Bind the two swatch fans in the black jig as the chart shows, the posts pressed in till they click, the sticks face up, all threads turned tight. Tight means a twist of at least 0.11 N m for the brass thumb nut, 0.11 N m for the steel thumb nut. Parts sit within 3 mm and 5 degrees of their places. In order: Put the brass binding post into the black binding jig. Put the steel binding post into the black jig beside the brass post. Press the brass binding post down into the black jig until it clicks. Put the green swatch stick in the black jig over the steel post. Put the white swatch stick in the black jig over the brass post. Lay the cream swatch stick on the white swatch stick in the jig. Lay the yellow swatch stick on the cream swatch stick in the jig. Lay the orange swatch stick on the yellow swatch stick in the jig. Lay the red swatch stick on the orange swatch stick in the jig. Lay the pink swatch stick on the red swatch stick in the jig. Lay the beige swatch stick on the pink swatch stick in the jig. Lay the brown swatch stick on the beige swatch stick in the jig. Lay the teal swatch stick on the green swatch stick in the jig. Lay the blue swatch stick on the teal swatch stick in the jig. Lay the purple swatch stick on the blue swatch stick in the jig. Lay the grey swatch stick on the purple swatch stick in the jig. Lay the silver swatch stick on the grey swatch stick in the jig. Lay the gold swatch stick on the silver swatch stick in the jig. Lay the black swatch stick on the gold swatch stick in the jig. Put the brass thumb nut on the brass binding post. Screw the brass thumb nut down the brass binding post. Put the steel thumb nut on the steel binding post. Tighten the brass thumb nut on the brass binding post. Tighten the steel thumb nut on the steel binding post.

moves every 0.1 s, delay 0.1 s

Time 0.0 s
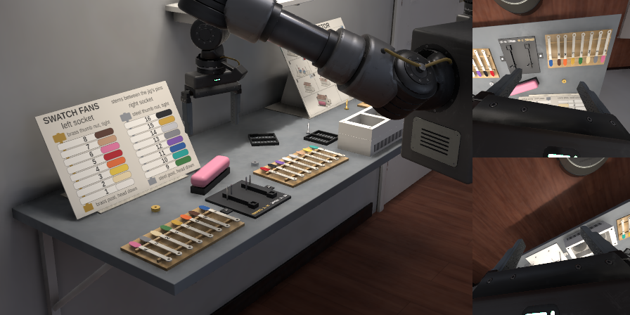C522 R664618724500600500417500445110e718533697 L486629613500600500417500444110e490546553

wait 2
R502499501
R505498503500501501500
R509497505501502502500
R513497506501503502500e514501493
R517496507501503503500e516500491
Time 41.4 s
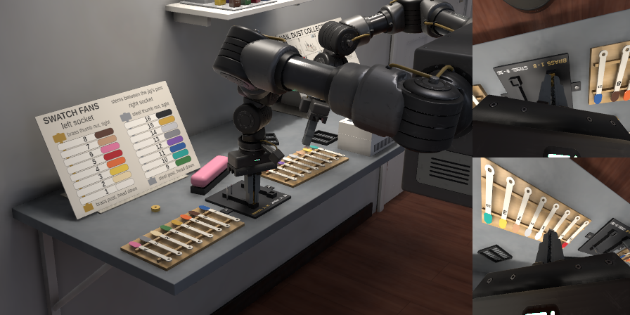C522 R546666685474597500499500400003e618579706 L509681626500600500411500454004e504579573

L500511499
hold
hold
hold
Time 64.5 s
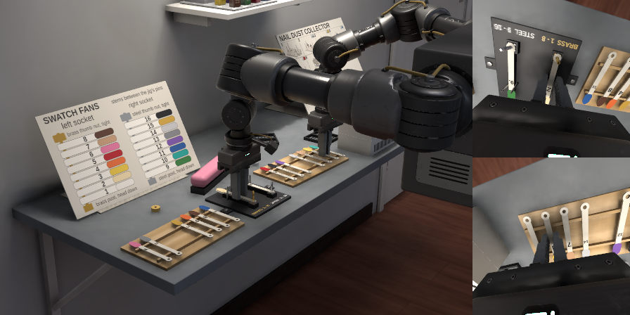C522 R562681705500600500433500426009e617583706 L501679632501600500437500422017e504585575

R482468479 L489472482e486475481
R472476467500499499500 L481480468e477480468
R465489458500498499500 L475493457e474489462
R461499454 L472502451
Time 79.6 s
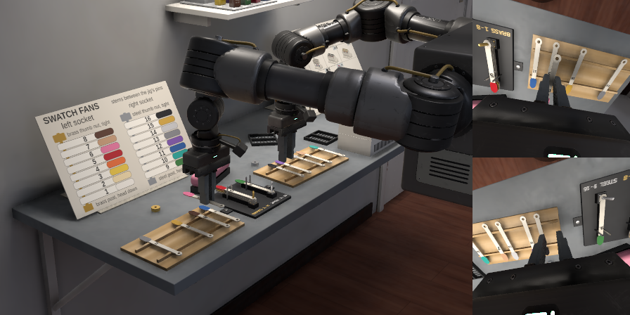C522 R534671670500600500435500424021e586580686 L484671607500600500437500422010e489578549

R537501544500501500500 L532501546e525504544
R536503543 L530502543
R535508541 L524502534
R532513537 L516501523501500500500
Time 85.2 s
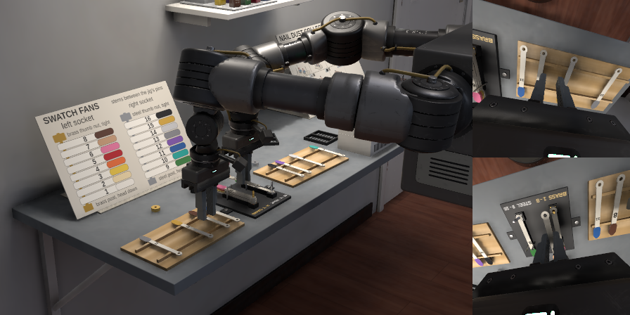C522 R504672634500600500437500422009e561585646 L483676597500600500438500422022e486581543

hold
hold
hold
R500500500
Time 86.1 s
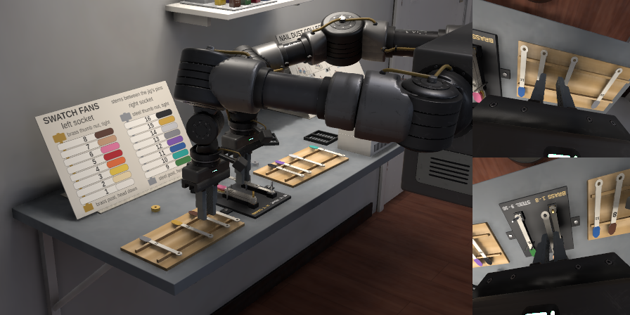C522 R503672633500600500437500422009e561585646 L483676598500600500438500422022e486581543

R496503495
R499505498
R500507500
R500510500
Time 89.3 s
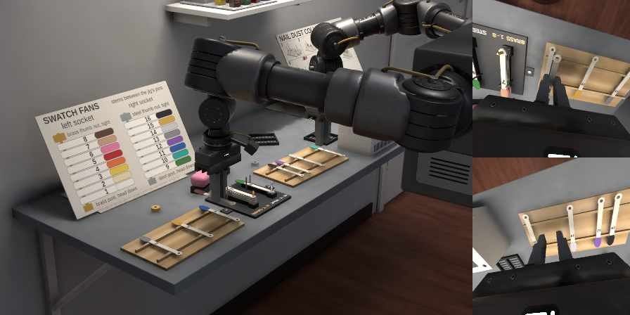C522 R561673703500600500434500425021e616580706 L491671611500600500438500422010e490579553

R517511520 L522502544e526504541
R508505509 L516502533
L511501522
L506500511
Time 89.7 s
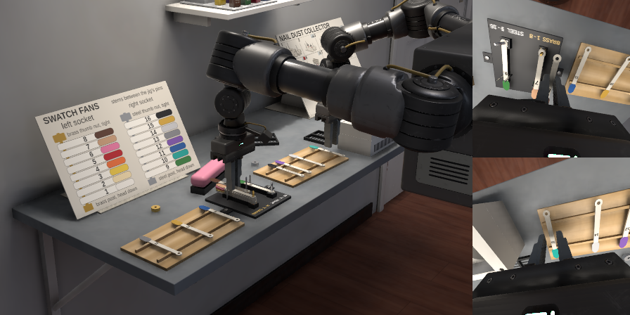C522 R567676710500600500434500425021e623583708 L498671627500600499437499422010e500580569

hold
hold
hold
R500500500
hold
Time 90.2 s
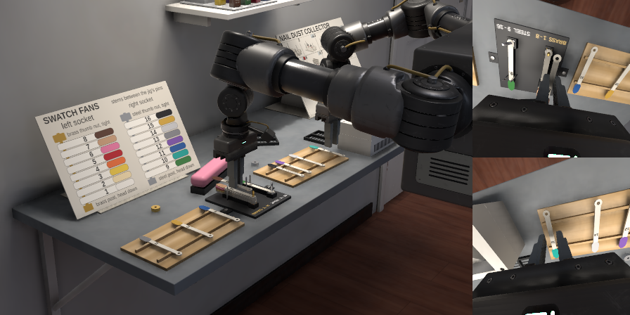C522 R567676710500600500434500425021e623583708 L499671629500600500437500422010e502580572

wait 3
R500501500 L504501505
R500502500500501500500 L507502509
R500505501 L508503509
R500508501500501500500 L504504505
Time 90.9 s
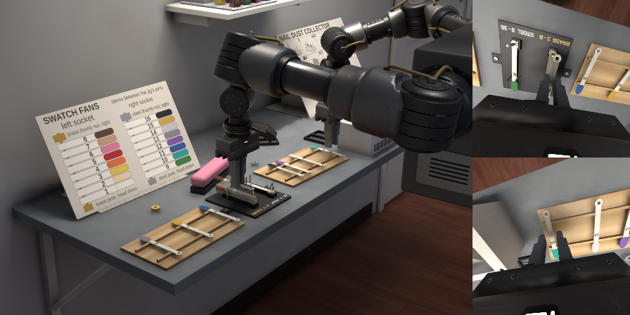C522 R567677710500600500433500425021e623583708 L501672631500600500437500422010e503581573

R500509501500501500500 L502506502
R500508500 L500507500
R500507500500501500500 L500508500
R500506500 L500508500
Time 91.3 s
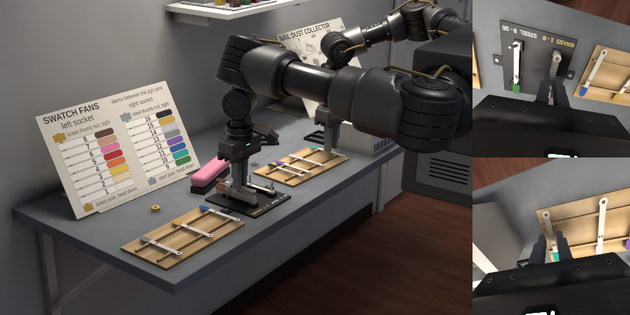C522 R567680711500600500433500426021e622585708 L501674632500600500437500422010e504582575

R500505500 L500506500
R500504500 L500504499
hold
hold
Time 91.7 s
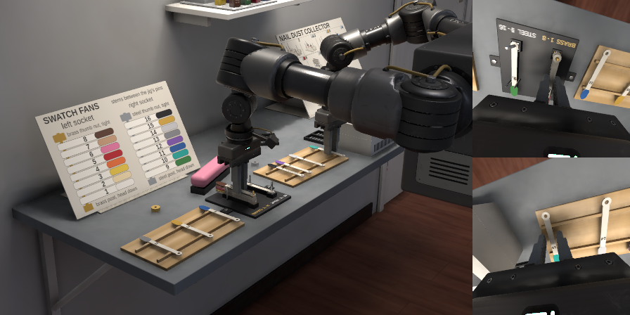C522 R567682711500600500432500426021e622586708 L501677632500600500437500422010e505584575

L500500500
R500499500500500500479 L500500500500500500512
hold
hold
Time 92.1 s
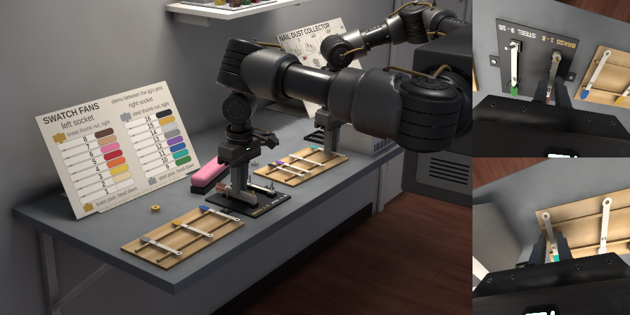C522 R567682711500600500432500426010e622587708 L501677632500600500437500422022e504584575

hold
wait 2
R500496500 L500495500
R500488500 L500488499
R495478494 L495484490500499500500
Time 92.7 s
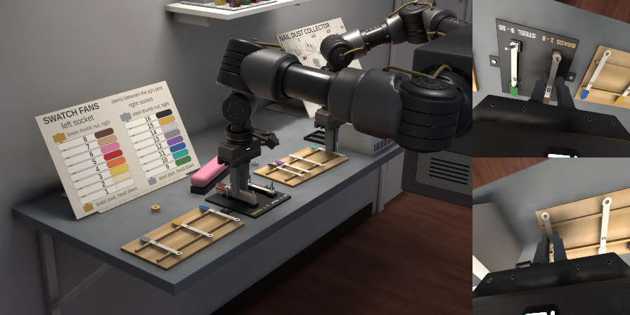C522 R567681711500600500432500426009e622586708 L501676632500600500437500422022e504583575

R487469484e491479496 L488486473
R476471472500499500500 L481496458
R467482461 L479507451500499499500e469498455
R463495456500498499500 L481514457e476502462
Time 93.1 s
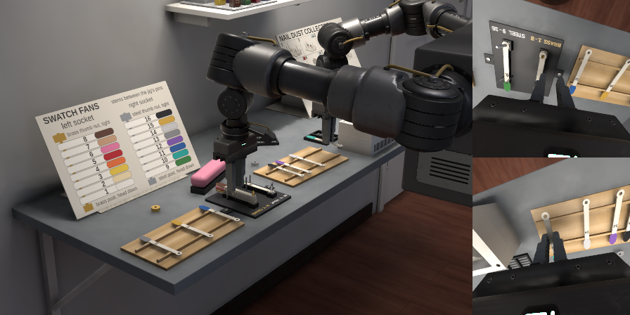C522 R561671704500600500433500426009e616579706 L497672621500600500438500422022e495581562

R461501455 L487513469
R462502455500498500500 L493509482
R462501455
R461499455500498501500
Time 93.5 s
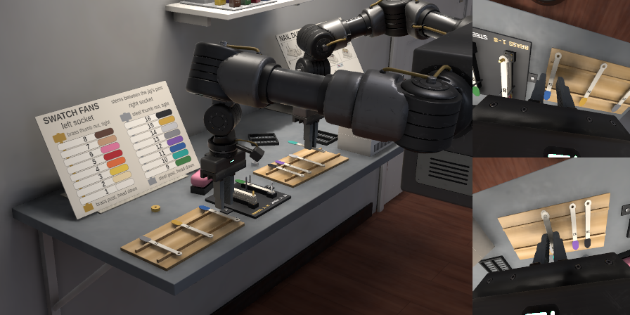C522 R546671686501600500435500424009e600581697 L492676610500600500438500421022e491582554

R460499454e459500469 L500500500
R461500455500498500500e459499466
R461500455500498500500
R462500456
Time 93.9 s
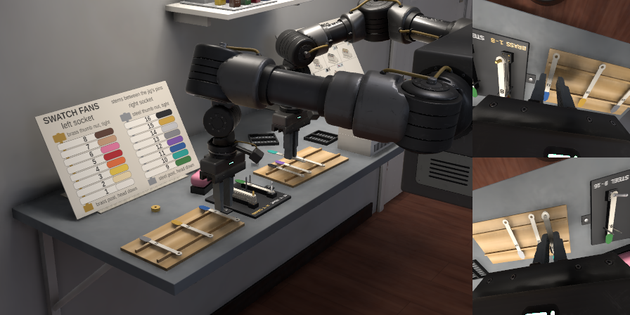C522 R533671670500600500436500423009e587581687 L492677609501600500438500421022e491582554

R463502456
R468502463
R476502472
R486501484
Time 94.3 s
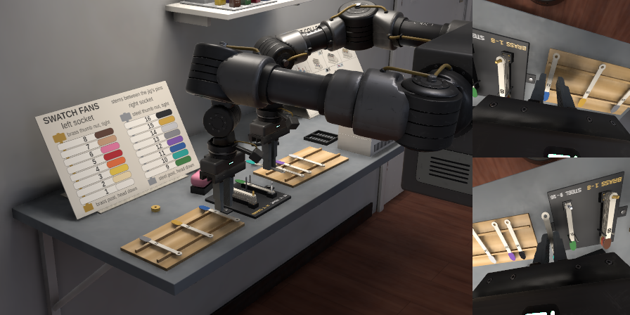C522 R518671652501600500437500422009e572583669 L492677609501600500438500421022e491582554

R494500493
hold
hold
hold
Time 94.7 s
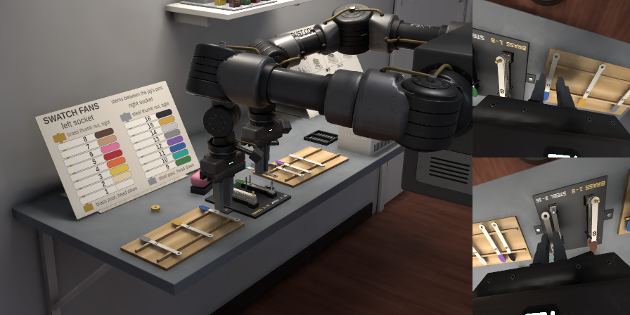C522 R515672649500600500437500422009e570584667 L492677609500600500438500421022e491582554

hold
hold
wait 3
R497501495 L500501500
R493501491 L500502500
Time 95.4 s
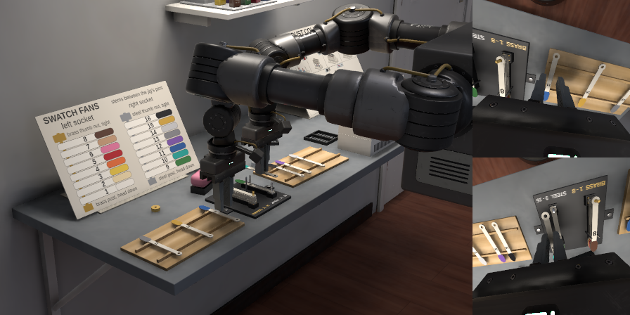C522 R515672649500600500437500422009e570584667 L492677609501600500438500421022e491582554

R493503490 L500504500
R496504495 L499505500
R499506498 L499506500501501501500
R500507500 L500507501
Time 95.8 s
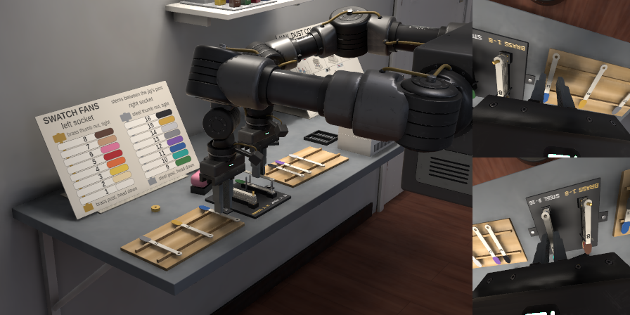C522 R513673646500600500437500422009e568585663 L492678609501600500438500421022e491583555

R500511500 L500507500
R500514500 L500506500
R500514500e499506498 L499506500
R500512500 L500506500
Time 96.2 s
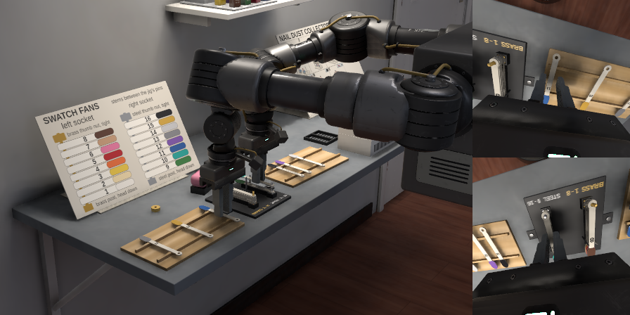C522 R513678646500600500437500423009e568588663 L492681610500600501438500422022e491585555

R500507500 L500504500
R500505500 L500502500
hold
hold
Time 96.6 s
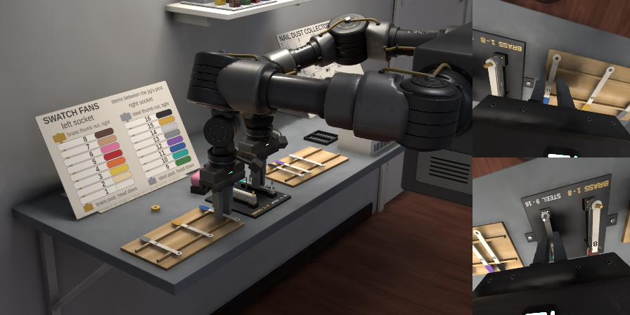C522 R513680646500600500437500422009e568589662 L492682610500600501438500422022e491586555

hold
R500500500500500500512 L501500500500500500479
hold
hold
hold
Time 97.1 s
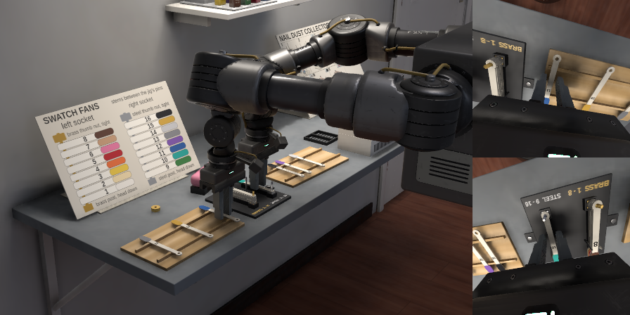C522 R513680646500600500437500422021e568589662 L492682610500600501438500422010e491586555

hold
hold
R501495500 L500496500
R501487500 L500490500
R504479505 L502480504
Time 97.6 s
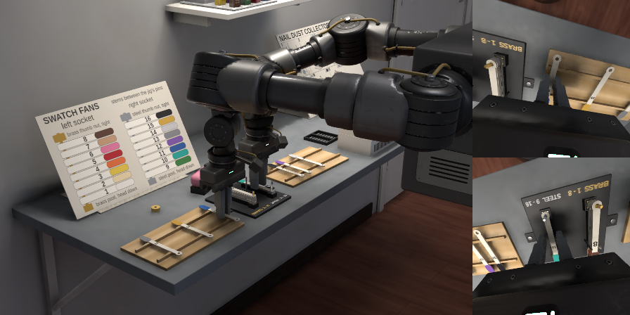C522 R513679646500600500437500422021e568588663 L492681610500600501438500422010e491585555

R512473514 L507470512
R522477527500501500500 L515470523
R531488538500502500500 L522481536
R537499545e534494544 L527493544
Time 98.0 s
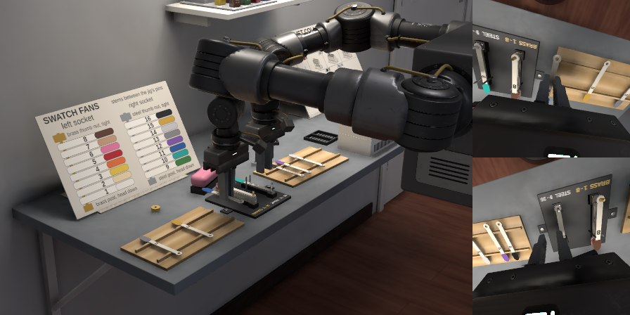C522 R519670653500600500436500423021e572583669 L495671615500600501438501422010e492580557

R538503546500502500500e536495541 L527500548
R536506545 L527501546e534502543
R535510542 L526501543500501500500
R530513536 L522500537
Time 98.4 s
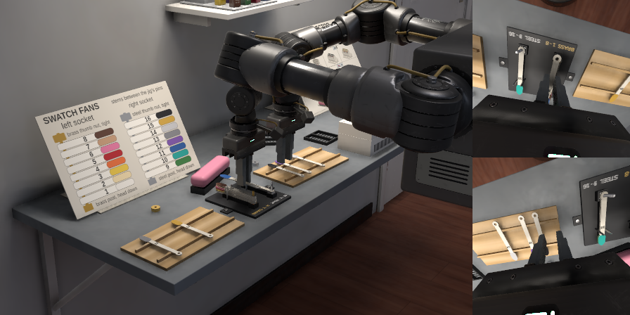C522 R534673673500600500435500424021e589582689 L506671636500600500438500422010e507581578

R523513526 L517502527
R512509516 L509502515
L503501506
hold
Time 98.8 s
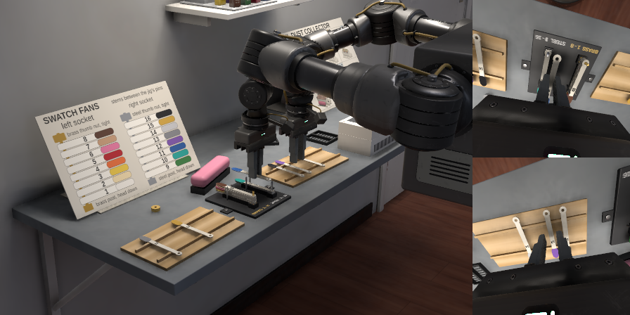C522 R540677681500600500435500424021e595584694 L511672643500600500437500422010e515582585

hold
hold
hold
hold
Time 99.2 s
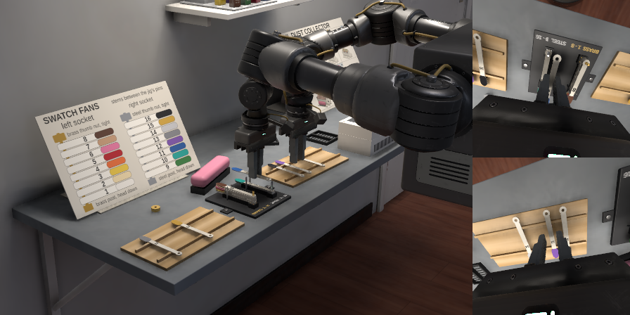C522 R540676680500600500435500424021e595584694 L511672643500600500437500422010e515583585

hold
hold
hold
hold
R500501500500501500500 L503500505
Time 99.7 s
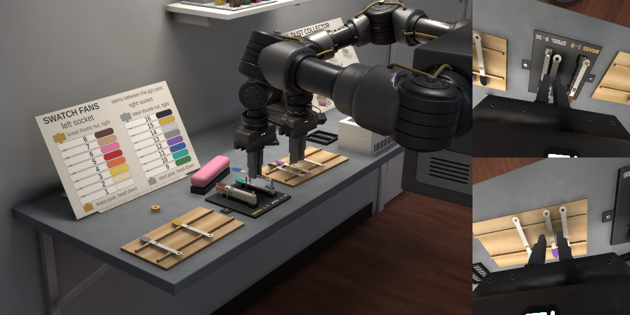C522 R540676680500600500435500424021e595584694 L511672643500600500437500422010e515583585

R500502500 L507501509500499500500
R500504500 L508503509
R501505501500501500500 L505504505
R500506500500502500500 L501506502
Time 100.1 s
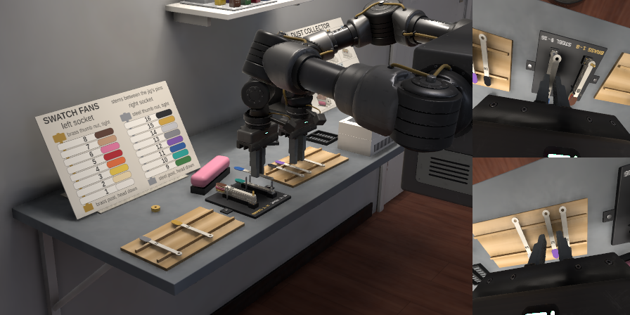C522 R540678680500600500434500425021e595585694 L513672646500600500438500422010e519584588

R499507500 L500507500
R499507500500501500500 L500511499
R500507501 L500513499
R500506500 L500513500
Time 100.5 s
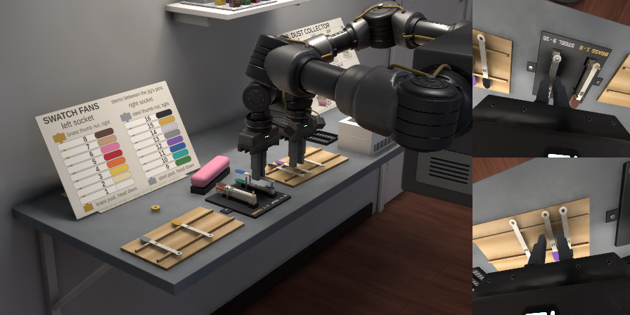C522 R540680681500600500432500426021e594587694 L513676646500600500438500422010e519587589

R500505500 L500510500
R500503499 L500507500
R500502500 L500504500
hold
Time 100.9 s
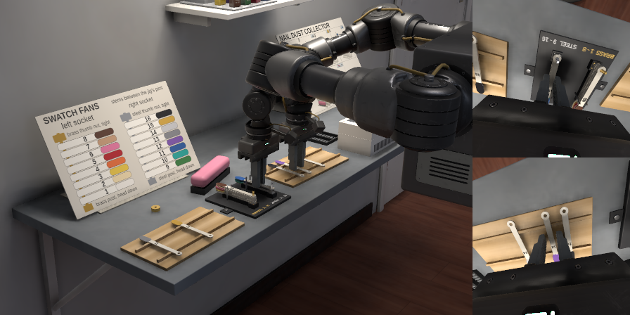C522 R540682681500600500432500426021e594588693 L513679646500600500438500422010e519589589

hold
hold
R500500500500500500479 L500500500500500500512
hold
hold
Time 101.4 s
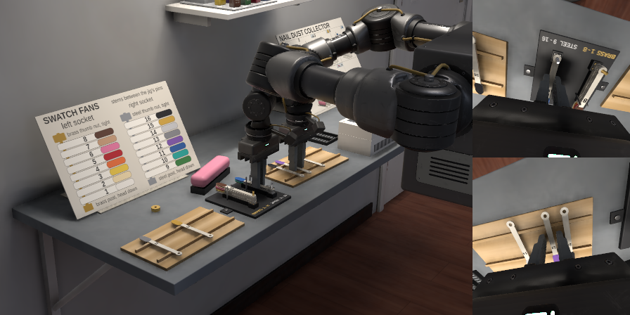C522 R540682681500600500432500426021e594588693 L513680646500600500438500422013e520589589

hold
hold
hold
R500496499 L500495500
R500489499 L500488500
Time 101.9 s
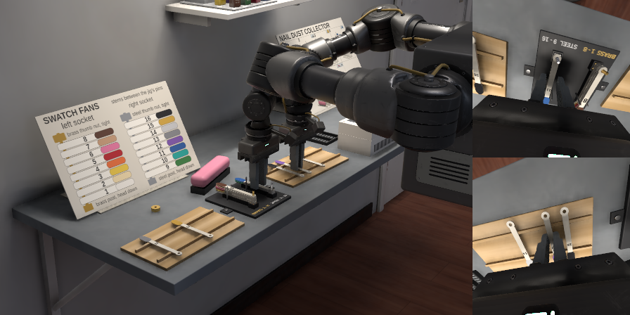C522 R540682681500600500432500426009e594588693 L513680646500600500438500422022e520589589

R497479496 L496479494
R491470488500499500500 L488475482e476477481
R482471477500498499500 L478478468e466477470
R473482466500497499500 L471489458e459486461
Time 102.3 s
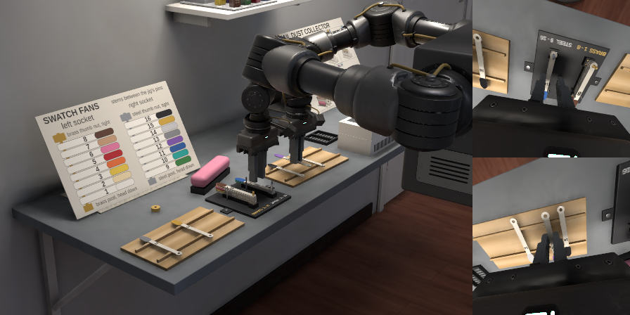C522 R539676679500600500433500426009e594584693 L512673644500600500438500422022e516584586

R467493459500497499500 L466497452e459491456
R465500456500496500500 L465502450
R466501458e467500464 L466501451
R468501459500498501500 L466500451
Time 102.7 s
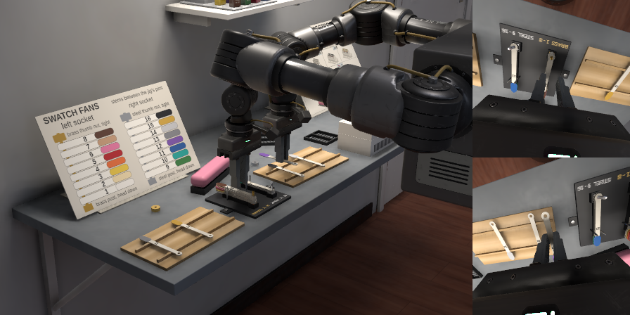C522 R526671662501600500436501423009e579582678 L498671624500600500438500422022e497579565

R473501466 L467500451
R480502474 L466501450
R488501485 L466501451
R495500494 L466501451499499500500e483495454
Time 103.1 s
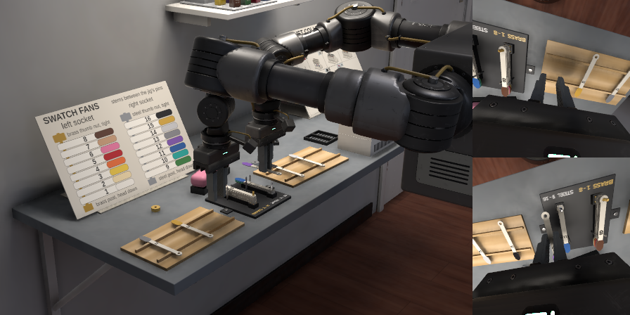C522 R517671651500600500437500422009e572583669 L487671607500600501438500422022e490578551

L467500452e486496456
L467500452e489495458
L466505452
L467511453
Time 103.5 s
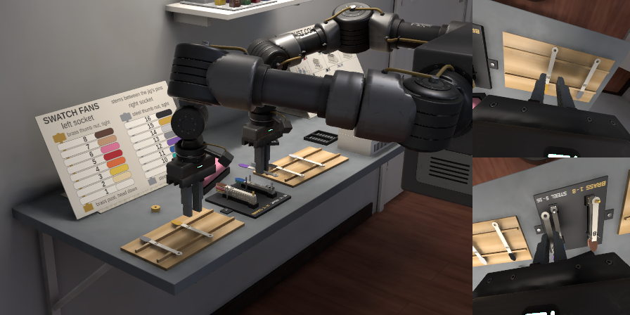C522 R516671649500600500437500422009e571583667 L474671588500600500438500421022e484577533

L472514460
R500500500 L481512472
L489508485
L496504494
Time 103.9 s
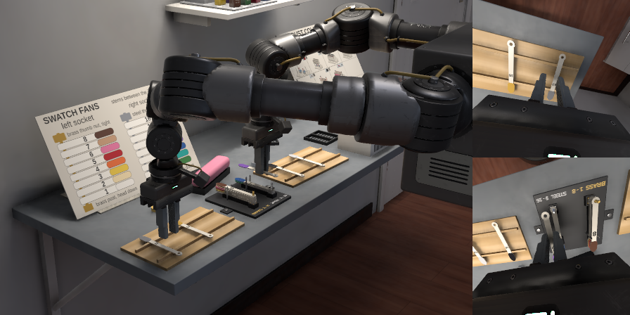C522 R515671649500600500437500422009e571583667 L462676572500600500438500421022e482580520

hold
hold
hold
hold
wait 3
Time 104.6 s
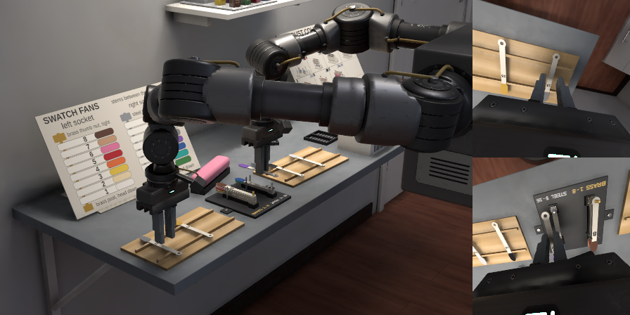C522 R516672649500600500437500422009e571583667 L462677571500600500438500421022e482580520

hold
R496501495 L500500500
R493502491 L500501500
R493503491 L499503500
R496503495 L499506500
R498505498 L499507501501501500500
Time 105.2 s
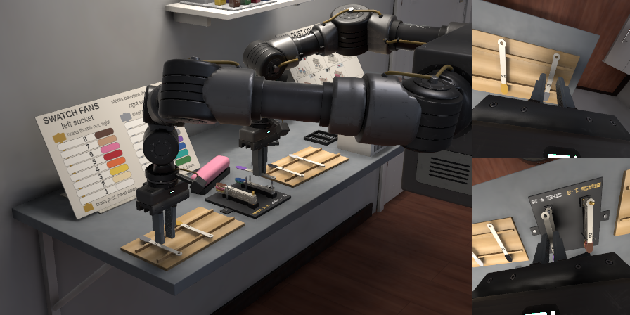C522 R513672646500600500437500422009e569584663 L462677571500600500438500421022e482581520

R500507500 L500507501
R500510500 L499506500
R500511500 L499506500
R500511500 L499506500
